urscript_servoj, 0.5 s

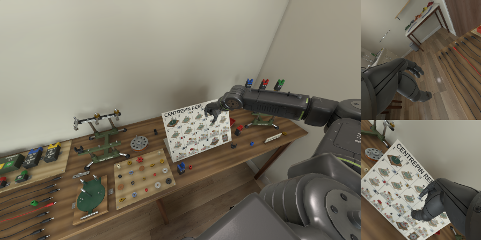R joints 104 89 -115 111 68 -46 31, 479 -420 1089, -1 0 -100, 100 1 -1, 24, tips 12 14 104, 12 65 105, 5 36 62, -9 34 55, -18 33 50. L joints 109 70 -128 61 67 -74 91, 469 686 1109, -1 0 -100, 8 -100 0, 44, tips 12 -11 105, 20 -67 105, 6 -68 105, -8 -34 55, -18 -33 50. Torso joints 868. Base. Head -30 43. Camera 126 -39 1544, 63 -37 -68, -51 -86 0
servoj([1.8083, 1.5513, -2.0119, 1.9354, 1.1849, -0.7965, 0.5342]) # right
rq_move(179) # right
set_thumb([0.012, 0.014, 0.104]) # right
set_index([0.012, 0.065, 0.105]) # right
set_middle([0.005, 0.036, 0.062]) # right
set_ring([-0.009, 0.034, 0.055]) # right
set_little([-0.018, 0.033, 0.050]) # right
servoj([1.9006, 1.2290, -2.2353, 1.0614, 1.1725, -1.2834, 1.5942]) # left
rq_move(115) # left
set_thumb([0.012, -0.011, 0.105]) # left
set_index([0.020, -0.067, 0.105]) # left
set_middle([0.006, -0.068, 0.105]) # left
set_ring([-0.008, -0.034, 0.055]) # left
set_little([-0.018, -0.033, 0.050]) # left
set_torso([0.868])
set_base([0.000, 0.000, 0.0000])
set_head([-0.5305, 0.7517])

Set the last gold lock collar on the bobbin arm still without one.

servoj([1.8089, 1.5516, -2.0114, 1.9382, 1.1827, -0.7984, 0.5371]) # right
rq_move(178) # right
set_thumb([0.013, 0.014, 0.104]) # right
set_middle([0.005, 0.036, 0.063]) # right
servoj([1.8992, 1.2292, -2.2353, 1.0586, 1.1738, -1.2809, 1.5925]) # left
set_base([-0.010, -0.146, -0.0609])
